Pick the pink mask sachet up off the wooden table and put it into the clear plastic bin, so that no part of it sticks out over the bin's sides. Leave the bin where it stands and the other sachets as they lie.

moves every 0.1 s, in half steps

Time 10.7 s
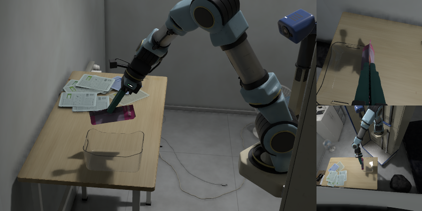C530 R469698587449586498496500600001e541587534

R520494417499510497500
R517500427501510498500
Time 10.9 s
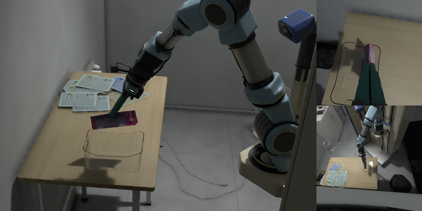C530 R471697579450587500500500600001e547583530

R514504441
R510504460
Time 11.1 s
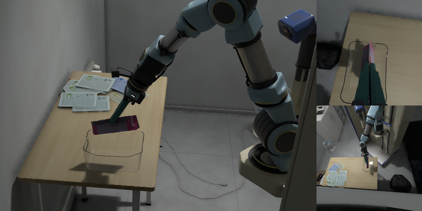C530 R473698573450587501502500600001e550581527

R506502481498500499500e504498489
hold
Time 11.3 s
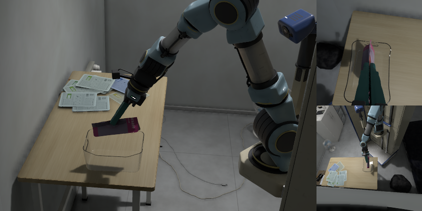C530 R473698571450587501502500600001e551581526

R501500498
hold
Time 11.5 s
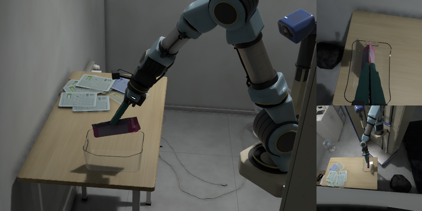C530 R473698571450587501502500600001e551581526

hold
hold
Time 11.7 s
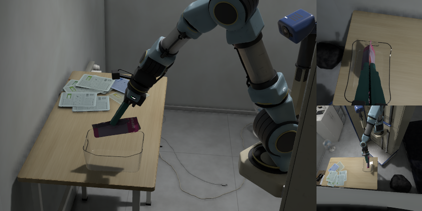C530 R473698571450587501502501600001e551581526

hold
hold
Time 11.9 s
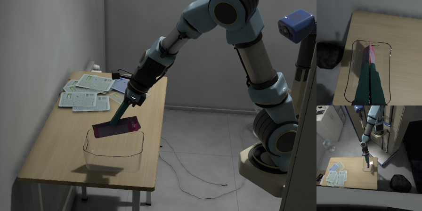C530 R473698571450587501502501600001e551581526

hold
hold
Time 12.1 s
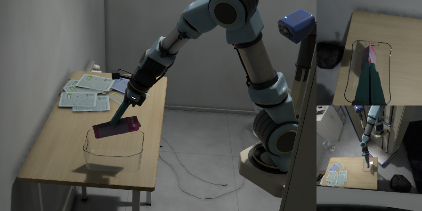C530 R473698571450587500502501600001e551581526

hold
R500516496
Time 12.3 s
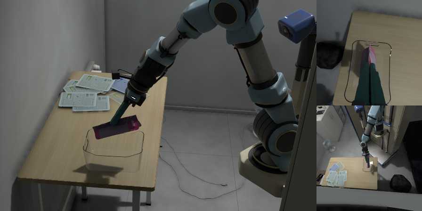C530 R473699571450587501502501600001e551581526

R502538492
R501562494
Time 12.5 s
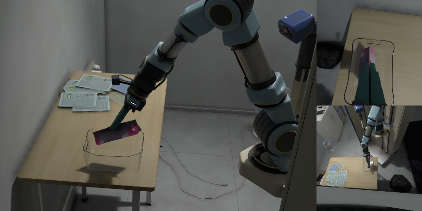C530 R473704570450587501502500600001e548582526

R502578496502502501500
R501582498
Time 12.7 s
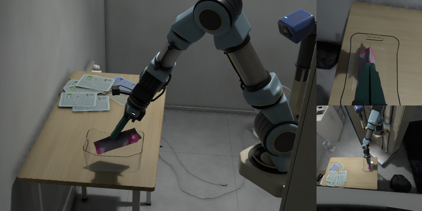C530 R473714570450587501503500600001e542586527

R502576501e430546498
R500564500
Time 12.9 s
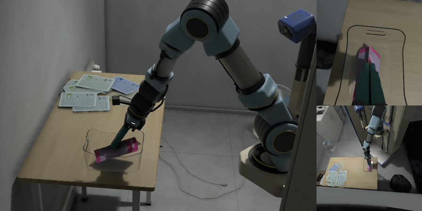C530 R473722570451587502503500600001e535591527

R500550500
R502538501
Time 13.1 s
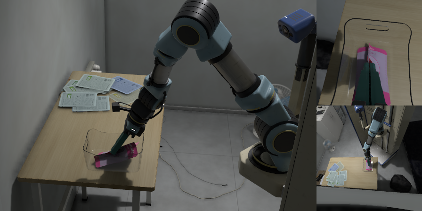C530 R473727570450587502503500600001e529595527

R502526501
R503514499
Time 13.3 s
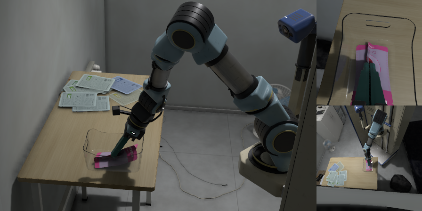C530 R473730570450587502503500600001e526598527

hold
R500498500
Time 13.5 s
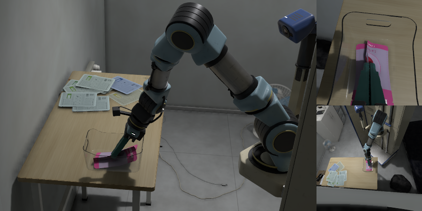C530 R473730570450587502503500600001e526598527

hold
hold
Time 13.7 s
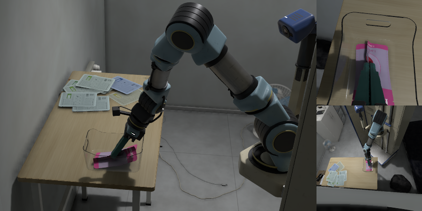C530 R473730570450587502503500600001e526598527

hold
hold
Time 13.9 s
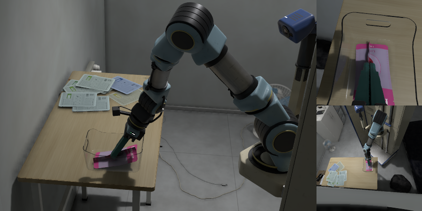C530 R473730570450587502503500600001e526598527

hold
hold
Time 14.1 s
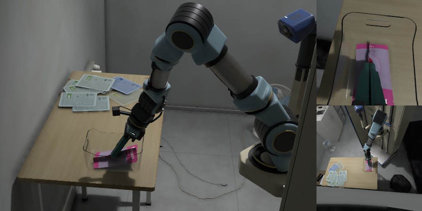C530 R473730570450587502503500600001e526598527

R500498500500500500540
R500498500500500500540
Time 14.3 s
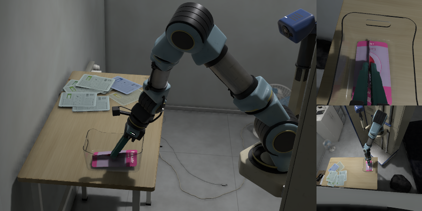C530 R473730570450587502503500600009e526598527

R503498499500500500540
R503498499500500500538
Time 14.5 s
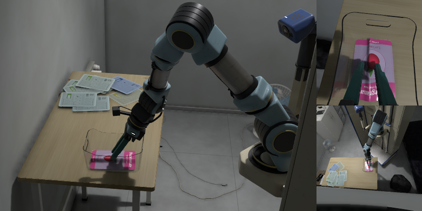C530 R473730570450587502503500600027e526598527

R500498500
hold
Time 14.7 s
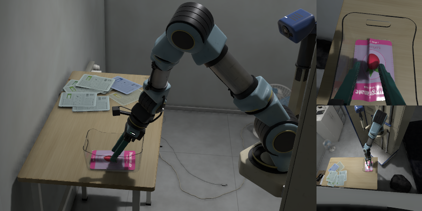C530 R473729570450587502503500600045e526598527

hold
hold
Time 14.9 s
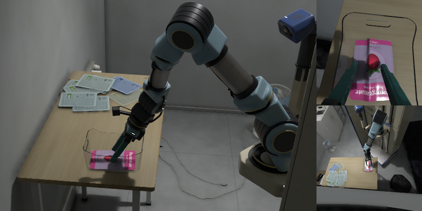C530 R473729570450587502503500600052e526598527

hold
R502480501
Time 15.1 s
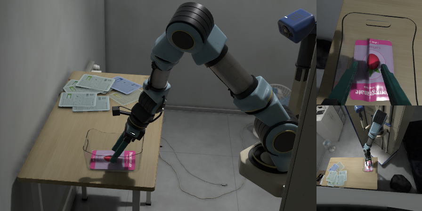C530 R473729570450587502503500600052e526598527

R502458501
R504432500
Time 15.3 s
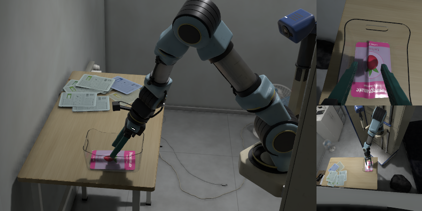C530 R473723570450587502503500600052e530594527

R508414498
R516402500
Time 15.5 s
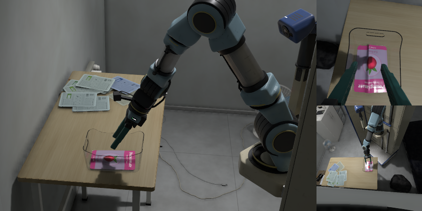C530 R474713570450587502503500600052e539588528

R522398501e597446494
R523416499
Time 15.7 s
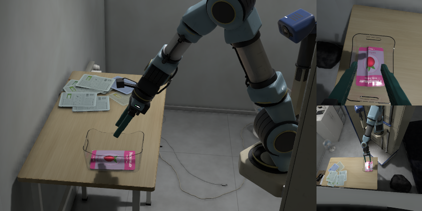C530 R477702570450587502503500600052e550581528

R522444498
R513472500
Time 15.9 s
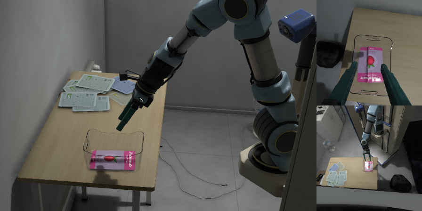C530 R479697570450587502503500600052e557578527

R504490500
hold
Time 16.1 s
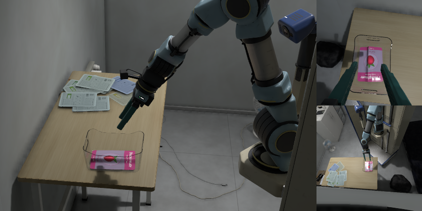C530 R479697570450587501503500600052e558578527

hold
hold
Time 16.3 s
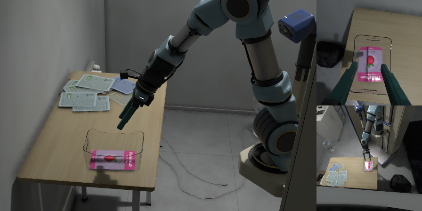C530 R479697570450587501503500600052e558578527

hold
hold
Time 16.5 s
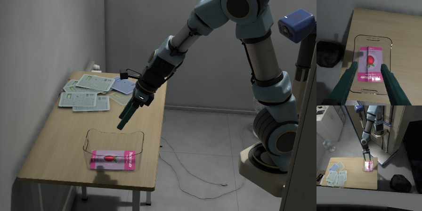C530 R479697570450587501503500600052e558578527

hold
hold
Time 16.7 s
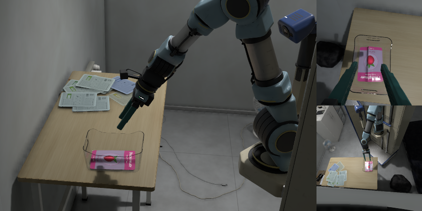C530 R479697570450587501503500600052e558578527

done
